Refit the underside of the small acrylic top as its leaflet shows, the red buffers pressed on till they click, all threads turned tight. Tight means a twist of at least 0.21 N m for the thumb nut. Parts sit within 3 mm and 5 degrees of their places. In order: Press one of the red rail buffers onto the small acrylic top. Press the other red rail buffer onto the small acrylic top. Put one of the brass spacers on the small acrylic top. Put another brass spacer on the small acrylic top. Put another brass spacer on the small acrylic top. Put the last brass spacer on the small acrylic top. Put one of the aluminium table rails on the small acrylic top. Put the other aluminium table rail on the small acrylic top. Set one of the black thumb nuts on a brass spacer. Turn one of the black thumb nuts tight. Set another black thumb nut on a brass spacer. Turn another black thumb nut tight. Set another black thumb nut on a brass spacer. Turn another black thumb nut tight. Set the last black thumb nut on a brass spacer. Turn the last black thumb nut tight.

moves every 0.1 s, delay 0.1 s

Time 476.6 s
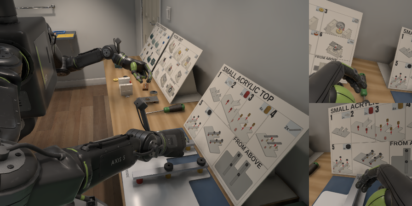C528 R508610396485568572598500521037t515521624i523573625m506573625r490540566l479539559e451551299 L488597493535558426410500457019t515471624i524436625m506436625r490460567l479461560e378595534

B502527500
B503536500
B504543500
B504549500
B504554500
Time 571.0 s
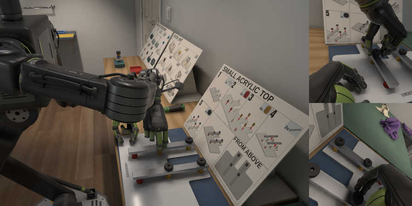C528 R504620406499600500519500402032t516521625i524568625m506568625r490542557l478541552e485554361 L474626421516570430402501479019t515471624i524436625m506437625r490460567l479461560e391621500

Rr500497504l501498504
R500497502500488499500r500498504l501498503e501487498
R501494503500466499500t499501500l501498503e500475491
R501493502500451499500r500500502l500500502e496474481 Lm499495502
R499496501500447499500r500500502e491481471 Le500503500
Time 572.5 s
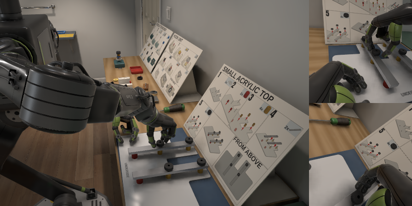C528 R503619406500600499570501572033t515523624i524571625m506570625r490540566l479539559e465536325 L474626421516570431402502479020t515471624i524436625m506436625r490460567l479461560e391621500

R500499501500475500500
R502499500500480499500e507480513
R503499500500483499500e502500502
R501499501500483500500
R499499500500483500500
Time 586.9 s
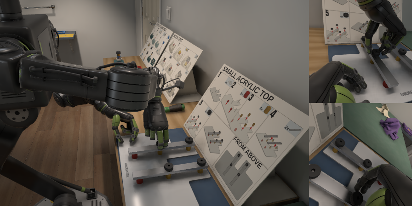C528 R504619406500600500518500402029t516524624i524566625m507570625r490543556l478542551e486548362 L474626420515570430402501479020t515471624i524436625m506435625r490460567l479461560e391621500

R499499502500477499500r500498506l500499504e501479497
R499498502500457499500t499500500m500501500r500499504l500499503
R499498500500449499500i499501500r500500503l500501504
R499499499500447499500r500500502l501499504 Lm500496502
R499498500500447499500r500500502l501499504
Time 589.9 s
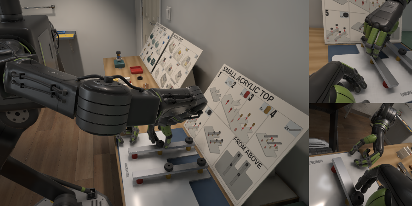C528 R504620405500600501421499561032t515524624i523570625m507571625r490540566l479539559e478547343 L474626420515570430402501479020t515471624i524436625m506435625r490460567l479461560e391621500

R499499499499495500500
R499499499
hold
Rt500505500i500496500m500495500
Lm499496502
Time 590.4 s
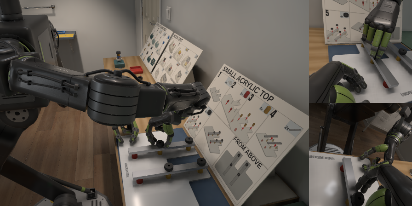C528 R504620405500600500411499546032t515524624i523570625m507571625r490540566l479539559e480547347 L474626420516570431402501479020t515471624i524436625m507436625r490460567l479461560e391621500

hold
Rt500504500i500496500m499500500
Rt500499500i500501500m500499500
Rt501515495i499494498m499492497r500500499l500500499
Rt503528489i499488496m499485494r500500497l500500497
Rt503531487i498486495m499484493l501500497
R499499501500512500500t502526490i499488496m500485494r500500497
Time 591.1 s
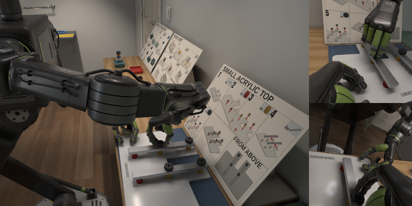C528 R504620405500600500411500546020t515531623i523564624m506566625r490540565l479539558e481547347 L474626420516570430402501479020t515471624i524436625m506436625r490460567l479461560e391621500

R499498501500533500500t502522492i499491497m500487495r500500497l501501498
R499498501500548500500l500500498e478496463
R499498500500553500500t501522492r500500497l500500498 Le500500501
R500498500500553500500t501523491m500486494r500500497l500500498e474490465
R500498500500550500500t501525491i498489497m500485494l500501498
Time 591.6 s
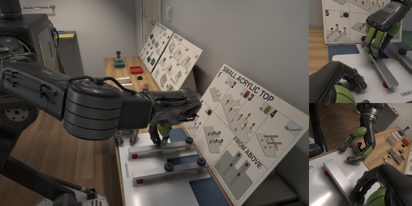C528 R504620405500600499454501589019t516531623i524563624m506567625r491540561l479539555e472546334 L474626420516570430402501479020t515471624i524436625m506436625r490460567l479461560e391621500

R501498500500545499500r499501497l500501498e483480481 Le499500500
R501498500501536499500t501523491
R501498500501528499500t501522492l500501499
R501498500500525500500t501520493i498490497m499486495r500501499l500501499
R501498500500524500500t500518494i498491497e494501494
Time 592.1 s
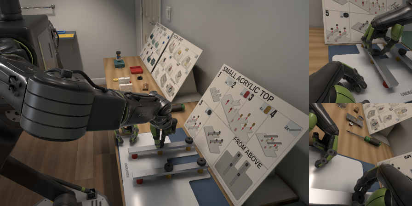C528 R503620406500600500528500596019t516532624i524564625m506567625r490541557l479541552e464538325 L474626420516570430402501479020t515471624i524436625m506435625r490460567l479461560e391621500

R501499500500526500500t500517494m500487495r500502499l500501499
R501499500499529500500t500516494i498492497m500488495 Lm499497502
R501498500499530500500i498492498
R501499499499533500500t500517494
R501499499500540500500t500520493i498490497m499487495
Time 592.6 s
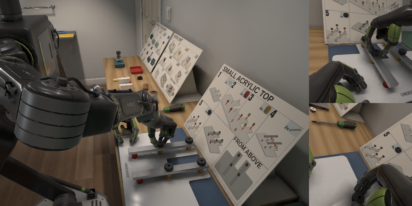C528 R503620406499600500571501570019t516531624i524564625m507567625r490543556l478542551e463542323 L474626420516570430402501479020t515471624i524436625m506436625r490460567l479461560e391621500

R501499500500547500500
R501499500499551500500t500519493
R501499500499553500500e531511540
R501499499499554500500
R501499499499554501500
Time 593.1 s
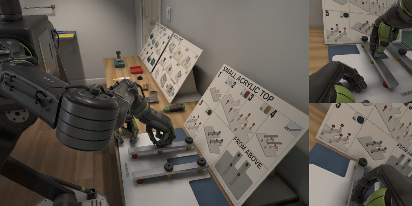C528 R504620407500600501600500491019t516531624i523564625m506566625r490543556l478542551e473550335 L474626420516570430402501479020t515471624i524436625m506436626r490460567l479461560e391621500

R500499499499554502500t498513496i499494498m500491497e520513542
R499499499499553502500t498516495i499494498e519496543
R498500499499552501500t498518494i499493498m500490496e517481540
R498499499499549501500t499521493i499491497m500488495e513478535
R498499500500531501500e507484521
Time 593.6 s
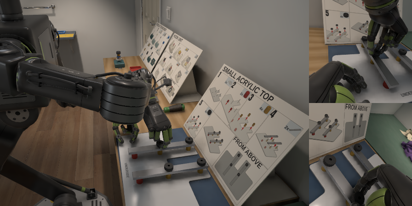C528 R505620407500600500545500411020t516530624i524564625m506566625r490543556l478542551e484551358 L474626420515570430402501479019t515471624i524436625m506436625r490460567l479461560e391621500

R497499500500511500500 Lm500495502
Rt499520493
hold
Rt499516495i498494498m499491497
Rt500505499i499498500m500497499
Rt500499500i500501500m500501500
Rt500497500i501503500m500503500 Lm499495502
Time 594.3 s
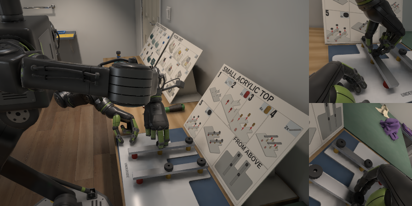C528 R505619406501600499518499402020t516530624i524564625m506566625r490543556l478542551e486546363 L474626420515570430402501479019t515471624i524436625m507436625r490460567l479461560e391622500

Rt499496500i500504500m500504500
hold
Rm500501500
Rt500498500r500499502l500499501
R500499500500496500500t500498500r500497503l501497503
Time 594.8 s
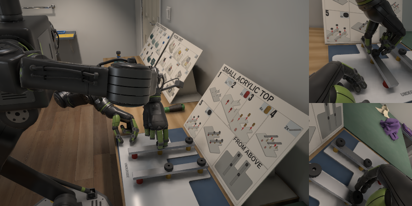C528 R504619406500600500519500402029t516526624i524568625m507571625r490543556l478542551e486546363 L474626420515570430402501479020t515471624i524436625m506435625r490460567l479461560e391622500

R500499500500478500500i500501500r500498506l500499504
R500498500500458499500r500499504l500499503
R499498500500448499500i500501500r500500503l501499506e492485473
R499499500500446499500r500500502
R499499501500447499500r500500502e485486464
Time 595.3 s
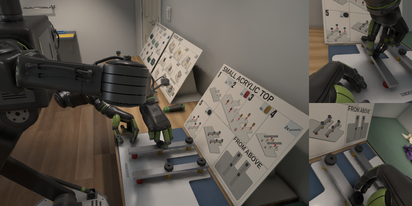C528 R504619406500600500566500425031t515524624i524569625m507570625r490541562l478540556e484543356 L474626420515570430402501479020t515471624i524436625m506435625r490460567l479461560e391622500

R499499500500447499500r500500502
R499498500500446499500r500500502
R498499499500447499500i500501500r500500502
R499499499500448499500r500500502 Lm499496502
R500499499500450500500
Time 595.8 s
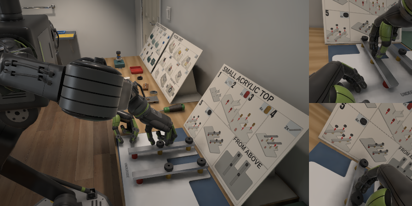C528 R504620406500600499599500516031t515524624i524570625m507570625r490540565l479539559e472538334 L474626420515570430402501479020t515471624i524436625m506435625r490460567l479461560e391621500

R501498500500461500500
R501498501501474500500
R500499501501479500500 Lm499497502
R500500500500480500500
R500499500500480500500e505479511
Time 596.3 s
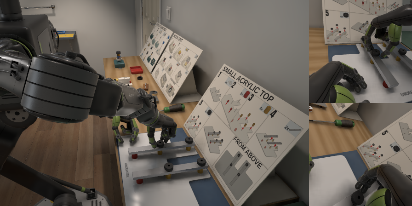C528 R503620406500600500567500575032t515524624i524571625m507570625r490540566l479539559e466532327 L474626420516570430402501479020t515471624i524436625m506435625r490460567l479461560e391621500

R501499500500481500500e504485509
R501499500500483499500e502496504
R500499501500484499500e500508498 Lm500497502
R500499501500484500500
R499500500500484500500
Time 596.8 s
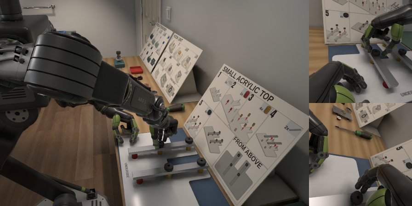C528 R504619406501600500538500593032t515524624i524571625m507570625r490540566l479539559e467527330 L474626420516570430402501479020t515471624i524436625m506435625r490460567l479461560e391621500

R499499500500483500500e497525492
R499499500500481500500e498525494
R500500500499472500500e503528500
R500499500499460499500
R499499501500452500500
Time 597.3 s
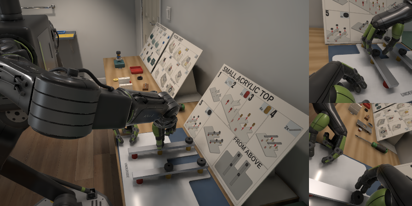C528 R504620405500600499500501600032t515524624i524571625m507570625r490540566l479539559e467541327 L474626420516570431402501479020t515471624i524436625m507436625r490460567l479461560e391621500

R500499501500448500500
R500501501500446499500e527507539
R500501501500447499500 Lm499496502
R500500501499462500500
R500499501499484500500
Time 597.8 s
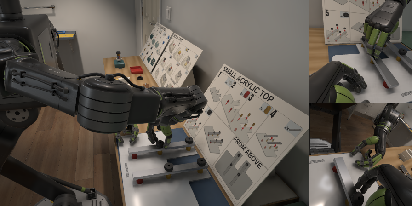C528 R504620405500600501418500558032t515524624i524571625m507570625r490540566l479539559e479547344 L474626420515570431402501479019t515471624i524436625m507436625r490460567l479461560e391621500

R499499500
hold
Rt500502500i500499500m500497500
Rt500504500i500496500m500495500
Rm500495500
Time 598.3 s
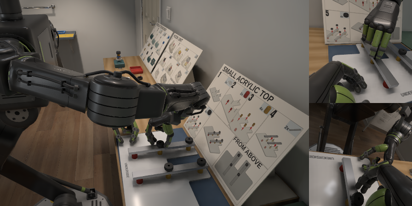C528 R504620405500600501411500546031t515524624i524571625m507570625r490540566l479539559e480548347 L474626420516570431402501479020t515471624i524436625m506436625r490460567l479461560e391621500

Rt499504500i500496500m500495500
Rt499499500i500496500m500499500
Ri500496500
Rt501511497i499496499m499494497r500500499
Rt502526491i498491496m499486494r500500497l500500498 Lm499496501
Rt504536484i497485494m499481491
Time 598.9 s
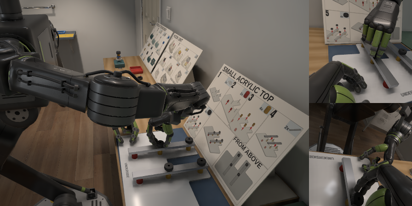C528 R504620405500600500411500546023t515527624i524563625m506566626r490540566l479539559e480548347 L474626420516570430402501479020t515471624i524436625m506436625r490460567l479461560e391621500

R499499500500516500500t503529489i498488496m500484494r500500497l501500497
R499498500500538500500t502522493i499491498m500487495r500500497l501501497e484495470 Lm499496502
R499498500500550500500i499491497
R499498500500553500500t502523492m499486494r500500497l500500498
R500498500500550500500t502522492r500500497l500500498e476490468
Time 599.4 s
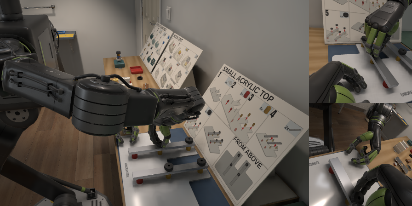C528 R504620405500600500441500581019t515530624i524563625m507565625r490540561l479540555e475546337 L474626420515570430402501479020t515471624i524436625m506435625r490460567l479461560e391621500

R500498500500545500500e480484477 Le499501500
R500498500500541500500t502519494m499486495r500501497l500501498
R500498500501534500500i498491498m499487495l500501498e490483491
R501498500501528499500t502518494 Lm499497502
R501498500500525500500m500487495r499501499l500501499e496490497
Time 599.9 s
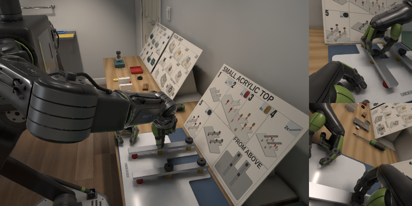C528 R503620406500600500518500598019t515530624i524564625m506566626r490541557l479540552e465539326 L474626420515570430402501479020t515471624i524436625m506435625r490460567l479461560e391622500

R500499500500524500500t501517495i498491497e495502495
R500499500500526500500t501516495m500488495r499501499l500501499e493512492 Lm500497502
R500499500500529500500t501515495i499492497r500502499
R501499499499530500500
R501499499499532500500t501515495
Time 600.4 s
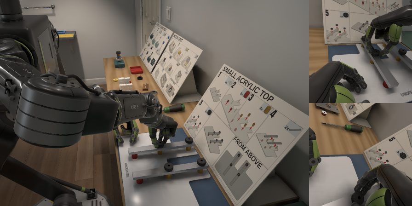C528 R503620406499600500562500579020t515530624i524564625m506566625r490542556l478542551e463541323 L474626420515570430402501479020t515471624i524436625m506436625r490460567l479461560e391621500

R501499500500539500500t501517494
R501499500500546499500t500519494i498490497m500487495 Lm499497502
R501499500500551500500t500520493e526511530
R501499500500554500500m500487495
R501499500499554501500
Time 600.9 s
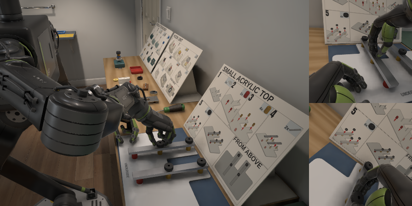C528 R504620406499600501599501513019t516530624i524564625m506565625r490543556l478542551e470548330 L474626420516570430402501479020t515471624i524436625m506435625r490460567l479461560e391621500

R500499500499554501500e526513544
R500500499499554501500 Lm499497502
R499500499499553501500e518501540
R498500499499553501500t501519494i498493498m499489496e517484539
R498500500499551501500e514476535
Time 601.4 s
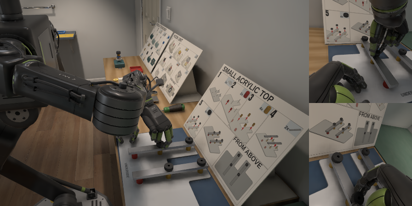C528 R505620406500600501564501423019t515529624i524563625m506565625r490543556l478542551e482554353 L474626420515570430402501479019t515471624i524436625m506436625r490460567l479461560e391621500

R498499500500533501500e508481523
R498499500500512501500
hold
Rt500518495 Lm499496502
Rt500514496i499494498m500491497
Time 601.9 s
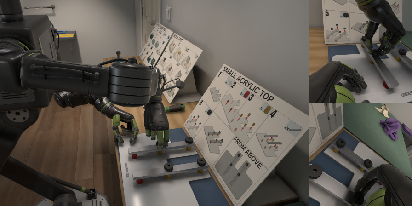C528 R505620406500600499518499402020t515529624i523563625m506565625r490543556l478542551e486546363 L474626420516570430402501479019t515471624i524436625m506436625r490460567l479461560e391621500

Rt500506499i500498500m500497499
R497500500t500499500i500501500m500501500 Lm499495502
Rt500497500i500503500m500503500
Rt500496500i500505500m500504500
hold
Lm500496502
Rt500498500m500501500r500498504l500499503
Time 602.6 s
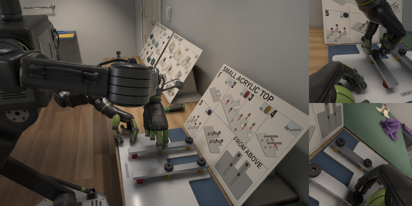C528 R504620406500600500519500402029t515525624i524569625m506569626r490543556l478542551e486547363 L474626420516570430402501479020t515471624i524436625m506435625r490460567l479461560e391621500

R500499500500498500500r500499503
R500499500500480499500i500501500r500498507l501498506
R499498501500459499500r500500504l501499503
R498498501500448499500m501500500r500500504l500500502e493484476
R499498500500447499500r500500502l500500502
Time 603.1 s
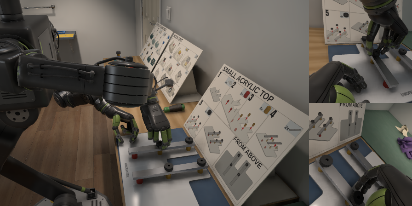C528 R504620406500600500556500417031t515524624i524570625m506570626r490541562l479540556e485545360 L474626420515570430402501479020t515471624i524436625m507436625r490460567l479461560e391621500

R499498500500447499500r500500502
R499499500500447499500r500500502e480487458 Lm499496501
R499499500500446499500r500500502l500500502
R499498499500447499500r500499501e469499453
R500498499500448499500r500499501
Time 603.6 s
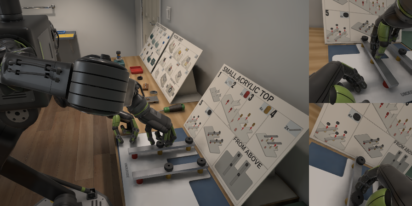C528 R504620406500600499600500504032t515524624i524570625m507570626r490541565l478540559e476537340 L474626420515570430402501479020t515471624i524436625m506435625r490460567l479461560e391621500

R500499499500449500500
R500499500500460500500l501499500 Lm499497502
R501498500501473499500e493487495
R501499500501480500500
R500499501501482500500
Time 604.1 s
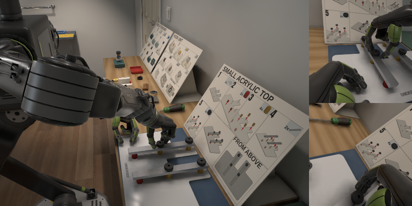C528 R503620406500600499570500571032t515524624i524570625m507570626r490540566l479539559e466533327 L474626420515570430402501479020t515471624i524436625m506435625r490460567l479461560e391621500

R500499501500482500500
R500499500499482500500e505484510 Lm499497502
R501499500499483500500e502495504
R501500500500484500500e501504500
R500499501500484500500
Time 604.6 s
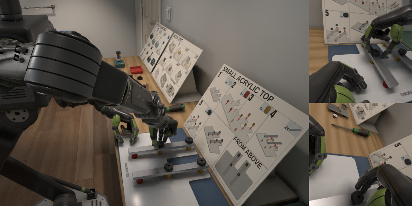C528 R503620405500600499543500590032t515524624i524570625m507570626r490540566l479539559e467526330 L474626420516570430402501479020t515471624i524436625m506435625r490460567l479461560e391621500

R499499501500484500500 Lm499497502
R499500500500483500500e496527490
R500499500500483500500
R500499500500477500500e501527498
R500499500500465499500e506530504 Lm500497502
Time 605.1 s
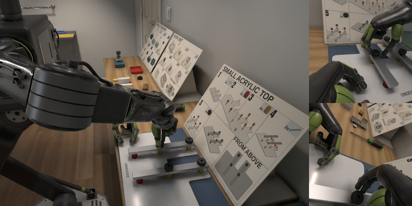C528 R504620405500600500513500599032t515524624i524570625m507570626r490540566l479539559e466536327 L474626420516570431402501479020t515471624i524436625m506435625r490460567l479461560e391621500

R499500500500456499500 Le500500501
R499500501500450500500
R500500502500447500500
R500501501500446500500
R500500501500453499500e522503538 Lm499497502
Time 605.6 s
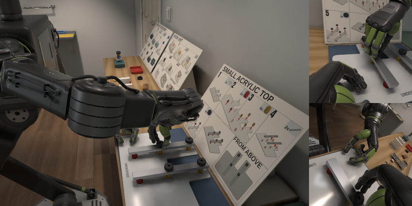C528 R504620405500600501431499573032t515524624i524570625m507570626r490540566l479539559e475546337 L474626420516570430402501479019t515471624i524436625m507436625r490460567l479461560e391621500

R499500501499473499500
R499499500
hold
hold
Rt500505500i500496500m500494500
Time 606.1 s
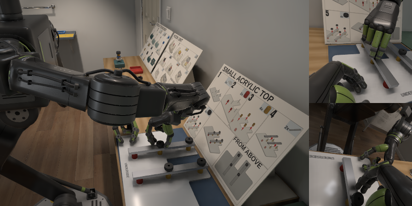C528 R504620405500600501411500546032t515524624i524570625m507570626r490540566l479539559e480547347 L474626420516570430402501479019t515471624i524436625m506436625r490460567l479461560e391621500

Lm499496502
Ri500496500m500494500
Rt500499500i500496500m500499499
Rt500510497i499496499m499494497r500500499
Rt502525491i499490496m499487494r500500497l500501498
R500499500500507500500t504536485i498485494m499482492l501500497
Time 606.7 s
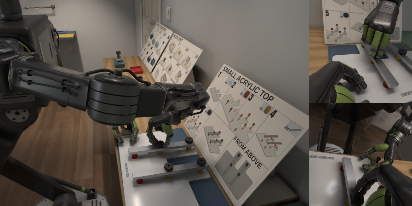C528 R504620405500600500411500546023t515527624i523564625m507566625r490540566l479539559e481547347 L474626420516570430402501479020t515471624i524436625m506436625r490460567l479461560e391621500

R499499501500527500500t503529489i499488496m499484494r500500497
R499498501500545500500t501522493i498492498m499486495r500500497l501501497e481497466
R499498500500552500500t500520493i498493498m500487495r500500497l501500497
R500498500501551500500t500519494r500500497 Lm500496502
R500498501501547500500r500500497l500500498e478489471
